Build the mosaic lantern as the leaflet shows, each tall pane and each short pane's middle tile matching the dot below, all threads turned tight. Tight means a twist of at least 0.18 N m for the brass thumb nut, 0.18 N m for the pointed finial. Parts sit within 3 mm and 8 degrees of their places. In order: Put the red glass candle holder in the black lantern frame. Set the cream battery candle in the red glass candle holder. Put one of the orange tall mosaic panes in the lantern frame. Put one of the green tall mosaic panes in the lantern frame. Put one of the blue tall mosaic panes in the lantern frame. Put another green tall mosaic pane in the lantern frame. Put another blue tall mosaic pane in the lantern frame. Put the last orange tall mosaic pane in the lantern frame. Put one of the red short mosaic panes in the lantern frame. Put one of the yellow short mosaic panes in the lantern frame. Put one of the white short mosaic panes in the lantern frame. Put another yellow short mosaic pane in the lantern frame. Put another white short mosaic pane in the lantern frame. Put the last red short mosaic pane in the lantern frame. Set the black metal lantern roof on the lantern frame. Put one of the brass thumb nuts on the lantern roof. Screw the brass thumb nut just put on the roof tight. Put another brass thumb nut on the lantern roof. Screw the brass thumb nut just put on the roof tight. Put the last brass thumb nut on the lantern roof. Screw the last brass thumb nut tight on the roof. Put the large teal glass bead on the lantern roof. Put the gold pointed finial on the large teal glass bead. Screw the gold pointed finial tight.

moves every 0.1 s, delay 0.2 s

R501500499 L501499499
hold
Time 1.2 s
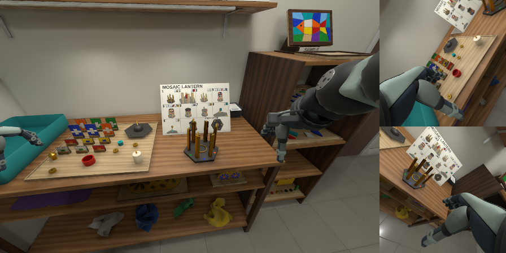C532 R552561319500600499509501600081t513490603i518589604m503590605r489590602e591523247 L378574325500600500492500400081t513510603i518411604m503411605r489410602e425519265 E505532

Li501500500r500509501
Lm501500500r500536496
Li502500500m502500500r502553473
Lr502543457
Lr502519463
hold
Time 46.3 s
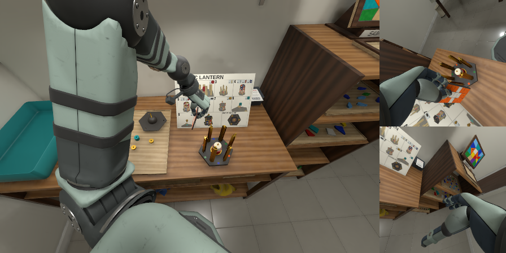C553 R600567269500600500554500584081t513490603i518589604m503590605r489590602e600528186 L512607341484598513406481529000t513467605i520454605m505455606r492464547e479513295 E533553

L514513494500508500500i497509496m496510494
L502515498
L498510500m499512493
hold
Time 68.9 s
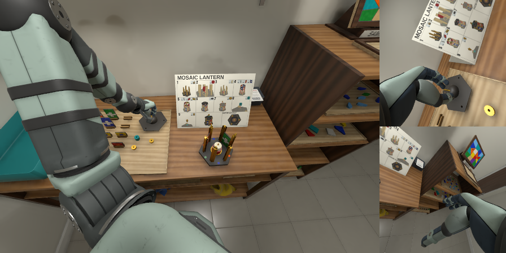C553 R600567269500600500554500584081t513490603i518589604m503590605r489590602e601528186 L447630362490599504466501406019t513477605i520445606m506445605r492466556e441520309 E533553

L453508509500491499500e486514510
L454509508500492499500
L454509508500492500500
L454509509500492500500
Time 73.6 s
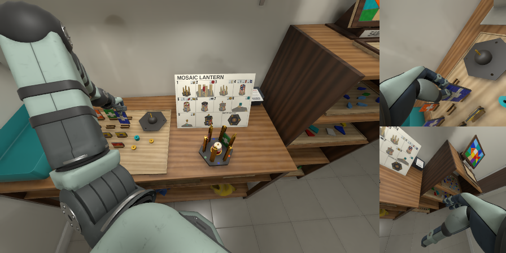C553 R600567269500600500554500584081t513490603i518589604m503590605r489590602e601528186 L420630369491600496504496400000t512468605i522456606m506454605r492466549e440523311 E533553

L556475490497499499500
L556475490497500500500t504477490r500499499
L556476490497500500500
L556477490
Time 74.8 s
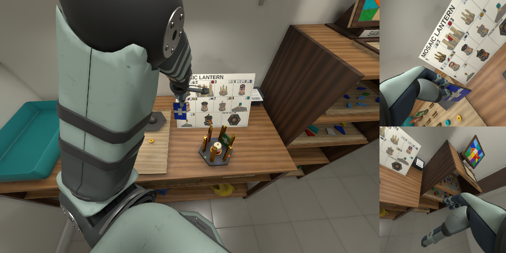C553 R600567269500600500554500584081t513490603i518589604m503590605r489590602e600528186 L498607356492599485506485401000t512468605i522456606m506454605r492464547e488512284 E533553

L559499490497499499500e511510510
L558500491e516514512
L548504492498500499500t505477490e517515511
L534508494e515514510
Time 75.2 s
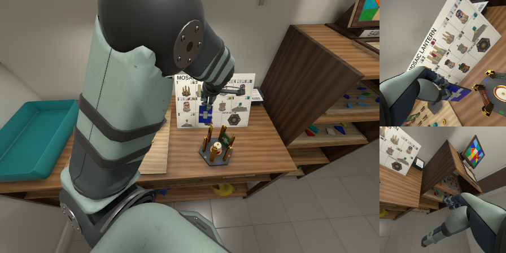C553 R600567269500600500554500584081t513490603i518589604m503590605r489590602e600528186 L525607352492598481507481402000t512468605i522456606m506454605r492464547e493516288 E533553

L517513496e509512513
L503516499e504510512
L498511500e503507508
hold
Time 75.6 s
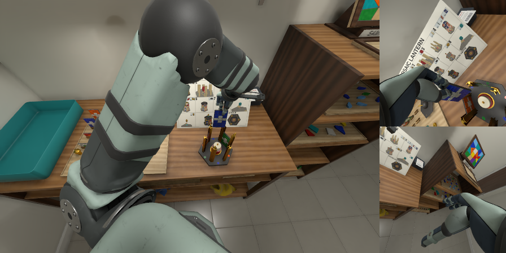C553 R599567269500600500554500584081t513490603i518589604m503590605r489590602e600528186 L534613350493598479507480402000t513468605i522456606m506454605r492464547e496521292 E533553

L499499499500500500500
hold
hold
hold
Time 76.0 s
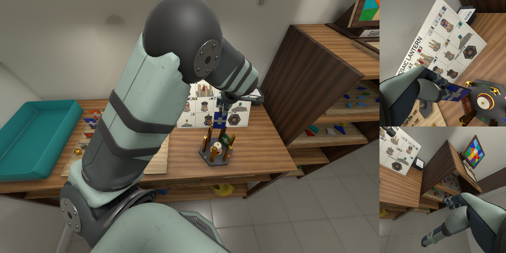C553 R600567269500600500554500584081t513490603i518589604m503590605r489590602e600528186 L535614350493598479507480402000t513468605i522456606m506454605r492464547e497521293 E533553

Lt506477490i495513494
hold
hold
hold
L497500500
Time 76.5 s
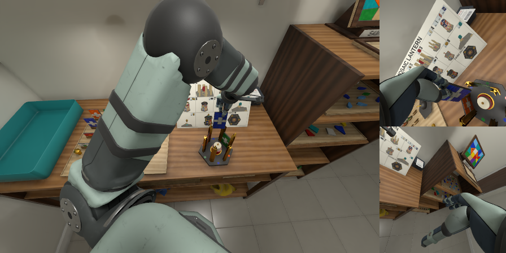C553 R600567269500600500554500584081t513490603i518589604m503590605r489590602e600528186 L535614350493598479507480402000t513468605i521456606m506454605r492464547e497521293 E533553

hold
L497500500
hold
hold
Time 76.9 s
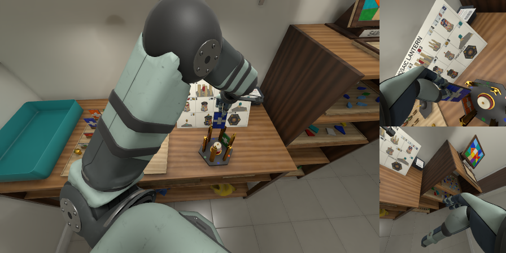C553 R600567269500600500554500584081t513490603i518589604m503590605r489590602e600528186 L534614350493598479507480402000t513468605i521456606m506454605r492464547e497521293 E533553

hold
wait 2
L499502506498494501500
L499504512497490501500
L499504511498493501500
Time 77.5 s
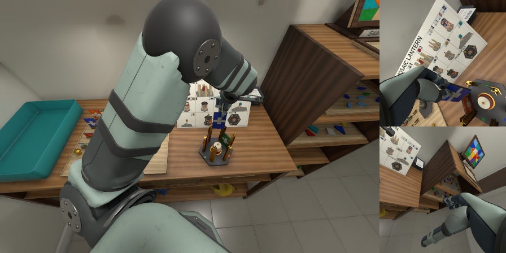C553 R600567269500600500554500584081t513490603i518589604m503590605r489590602e600528186 L534615352493597478511479403000t513468605i521456606m506454605r492464547e498522294 E533553

L498503507
L498502503
L498501502
L498500503
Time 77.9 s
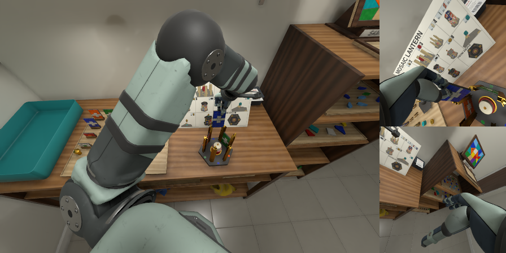C553 R600567269500600500554500584081t513490603i518589604m503590605r489590602e600528185 L534617355494597475517477404000t513468605i521456606m506454605r492464547e499525297 E533553

L498501503
L499501498504500500500
L499501493508500500500
L499500489511500501500e506497488
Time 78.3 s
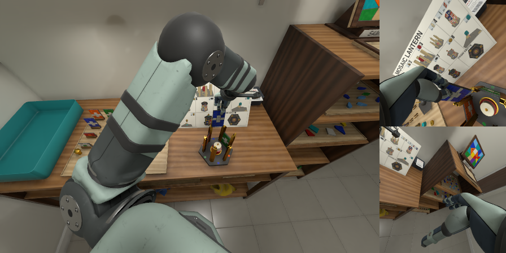C553 R600567269500600500554500584081t513490603i518589604m503590605r489590602e600528185 L534617356494597478517479404000t513468605i521456606m506454605r492464547e500526296 E533553

L499501487513500501500e506498490
L499503488513500501500e506501493
L499503491511500500500e506503495
L499502495506500500500e504503498
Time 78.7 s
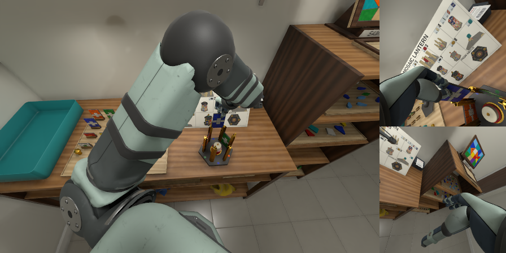C553 R600567269500600500554500584081t513490603i518589604m503590605r489590602e600528186 L534618352492600496517497401000t513468605i521456606m506454605r492464547e502524292 E533553

hold
hold
hold
hold
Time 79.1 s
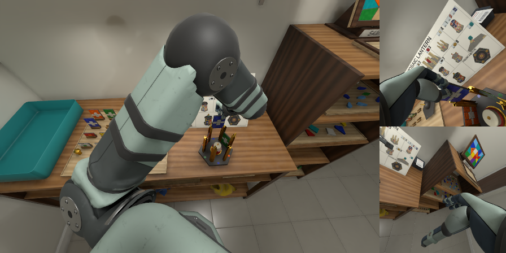C553 R600567269500600500554500584081t513490603i518589604m503590605r489590602e600527186 L534619350492600501517503401000t513468605i521456606m506454605r492464547e502525291 E533553

L499510499e503507509
L499521500e504515517
L499528501e504520523
L499531500e506523521
L498533500e510524515
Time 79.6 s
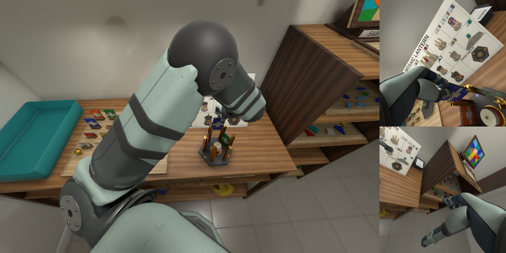C553 R600567269500600500554500584081t513490603i518589604m503590605r489590602e600527186 L534625351492600501517503401000t513468605i521456606m506454605r492464547e503530298 E533553

L498533499e511525512
L498532499501500500500e508527515
L498530500e506527515
L498521500e505519509
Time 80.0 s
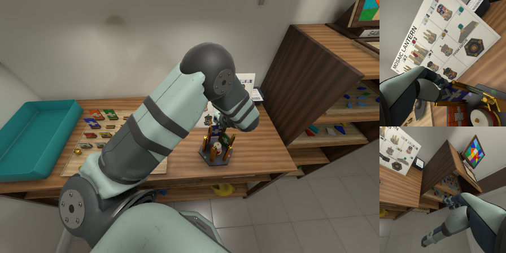C553 R600567269500600500554500584081t513490603i518589604m503590605r489590602e600528186 L534640350492600501517503401000t513468605i521456606m506454605r492464547e507540304 E533553

L499512500
L499504499
hold
hold
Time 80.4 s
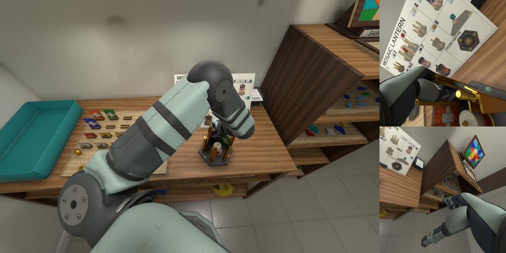C553 R599567269500600500554500584081t513490603i518589604m503590605r489590602e600528186 L534649350492600501517503401000t513468605i521456606m506454605r492464547e508546306 E533553

L498500500
Lt504482493i497509496m499507496
L499500500t501494498i499503499m499503499
Lt500501500i500499500m500499500
hold
Lt501500500i500499500m500499500
Lt501500500m500499500
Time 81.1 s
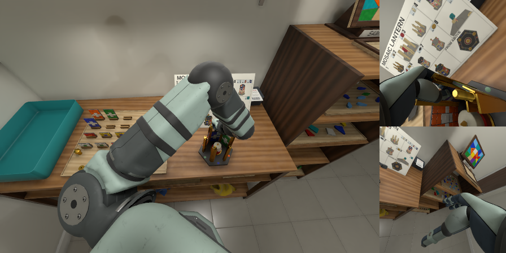C553 R600567269500600500554500584081t513490603i518589604m503590605r489590602e600528186 L534649351492600502517503401004t513470605i521454606m506453605r492464547e508546307 E533553

Lt501502500i500497500m500497500
Lt500506499i500492499m500494499r500501502
L498499499t500508499i499491499m500493500r500501504
L498490499t499505499r500501504
L499477500r500501505
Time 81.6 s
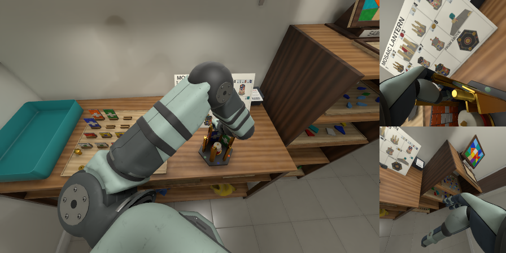C553 R600567269500600500554500584081t513490603i518589604m503590605r489590602e600528186 L534649350492600502517503401012t513474605i521449605m506448605r492465548e508546306 E533553

L499462500i500499500m499500500r500501504
L496452500t500499500r500501503
L485453503r500500502
L471461507499501500500
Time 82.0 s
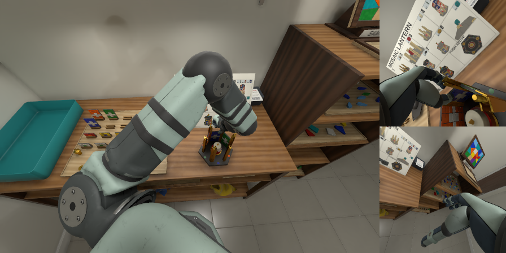C553 R599567269500600500554500584081t513490603i518589604m503590605r489590602e600528186 L534637350492600502517503401020t513477604i520444605m505445605r492466554e503535303 E533553

L455478512
L442493515499501500500
L438500516499502500500
L438500516
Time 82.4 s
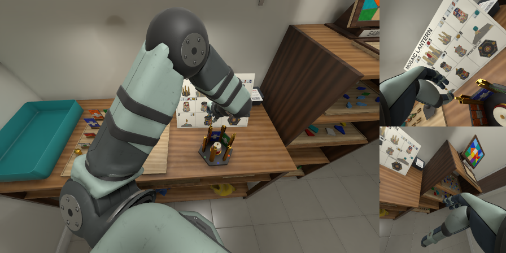C553 R599567269500600500554500584081t513490603i518589604m503590605r489590602e600528186 L519623355492600501516502401019t513476604i520444605m505445605r492466555e487523305 E533553

L438500515500501500500
L438500515500502500500
L440502515500502500500e447501510
L440504515499502500500
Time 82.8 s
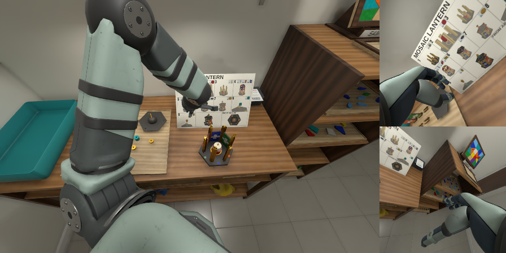C553 R600567269500600500554500584081t513490603i518589604m503590605r489590602e600528186 L492623361492600501513502401019t513476604i520444605m505445605r492466555e466520310 E533553

L445506514
L451506513500501501500
L453507512500501501500
L454508511500501500500
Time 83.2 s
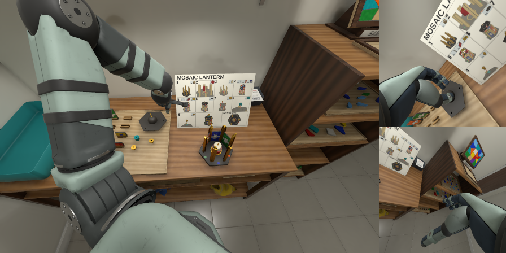C553 R600567269500600500554500584081t513490603i518589604m503590605r489590602e601528186 L467625368492600500511501401019t513476604i520444605m505445605r492466555e445522311 E533553

L454509511500501500500
L454510512500501500500
L454510511500502500500e482509499
L453510511e498504503
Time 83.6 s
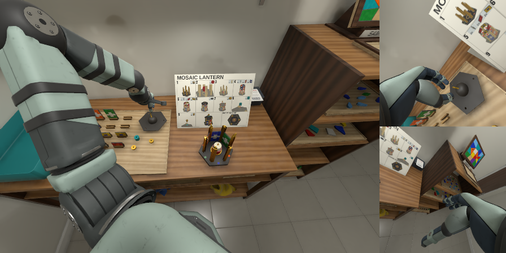C553 R600567269500600500554500584081t513490603i518589604m503590605r489590602e601528186 L446629374492600500509501400019t513476604i520444605m505445605r492466555e429527310 E533553

L454508512500501500500e504505507
L454508512e501509509
L453509511500501500500e495514509
L453509511
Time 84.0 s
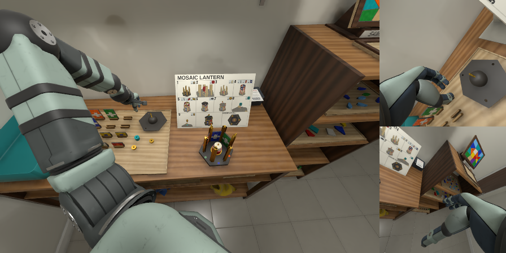C553 R600567269500600500554500584081t513490603i518589604m503590605r489590602e601528186 L426633380492600500507500400019t513476604i520444605m505445605r492466555e428530313 E533553

L454509511500501500500
L453510511
L453509511500501501500
L455509511500502501500
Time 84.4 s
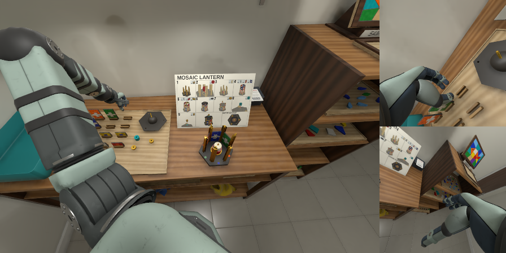C553 R600567269500600500554500584081t513490603i518589604m503590605r489590602e601528186 L405638385492600499506499400019t513476604i520444605m505445605r492466555e421539315 E533553

L462511509
L471514507
L483516503501500500500
L494515500
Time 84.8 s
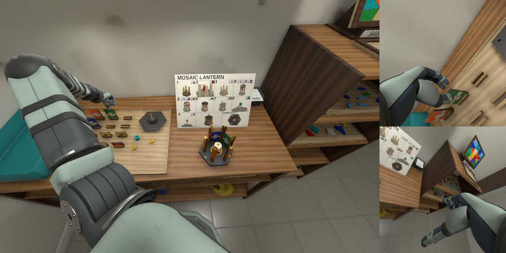C553 R600567269500600500554500584081t513490603i518589604m503590605r489590602e601528186 L387643390491600499503499400019t513476604i520444605m505445605r492466555e413552316 E533553

L500508499
hold
L501499498
hold
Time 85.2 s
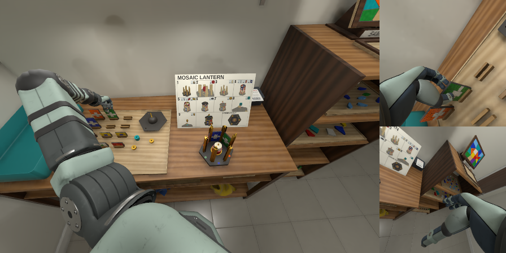C553 R600567269500600500554500584081t513490603i518589604m503590605r489590602e601528186 L384648391491600499503500400019t513476604i520444605m505445605r492466555e412557316 E533553

hold
hold
hold
L502499499
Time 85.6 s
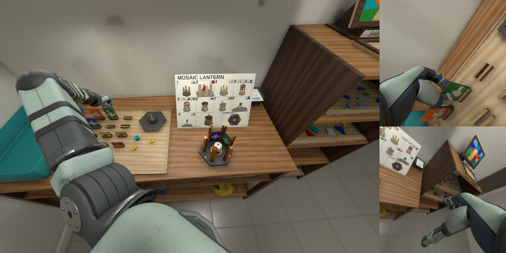C553 R600567269500600500554500584081t513490603i518589604m503590605r489590602e601528186 L384648390491600499503500400019t513476604i520444605m505445605r492466555e412557317 E533553

L503498498
hold
hold
L500499499
